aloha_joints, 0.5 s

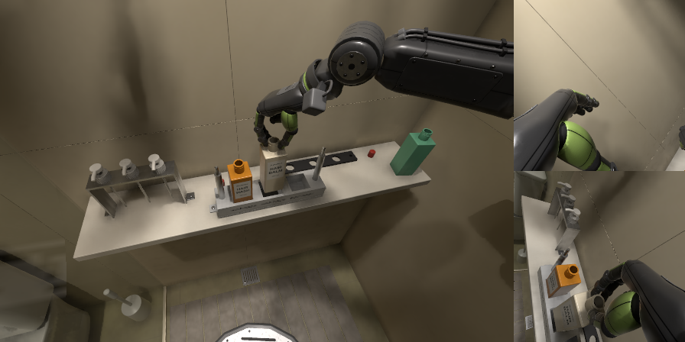R joints 105 35 -94 103 99 -54 6, 470 -21 206, 0 1 -100, 46 89 1, 16, tips 15 31 124, 24 63 125, 6 62 125, -10 42 56, -22 41 51. L joints 144 21 -68 60 87 -107 34, 422 124 653, 25 -4 -97, -95 16 -25, 96, tips 15 12 123, 21 -106 124, 4 -106 125, -13 -107 122, -28 -104 102. Torso joints 441. Base. Head 2 49. Camera 102 3 532, 66 2 -75, 4 -100 0
[2.516, 0.370, -1.182, 1.052, 1.515, -1.863, 0.590, 1.00, 0.015, 0.012, 0.123, 0.021, -0.106, 0.124, 0.004, -0.106, 0.125, -0.013, -0.107, 0.122, -0.028, -0.104, 0.102, 1.827, 0.613, -1.647, 1.801, 1.722, -0.943, 0.110, 0.17, 0.015, 0.031, 0.124, 0.024, 0.063, 0.125, 0.006, 0.062, 0.125, -0.010, 0.042, 0.056, -0.022, 0.041, 0.051, 0.441, 0.000, 0.000, 0.000, 0.036, 0.850]

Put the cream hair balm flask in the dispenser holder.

[2.516, 0.370, -1.182, 1.053, 1.515, -1.863, 0.590, 1.00, 0.015, 0.012, 0.123, 0.021, -0.106, 0.124, 0.004, -0.106, 0.125, -0.013, -0.107, 0.122, -0.028, -0.104, 0.102, 1.820, 0.612, -1.649, 1.803, 1.715, -0.937, 0.114, 0.01, 0.016, 0.042, 0.121, 0.023, 0.057, 0.123, 0.006, 0.057, 0.123, -0.011, 0.043, 0.056, -0.021, 0.040, 0.052, 0.441, 0.000, 0.000, 0.000, 0.036, 0.850]
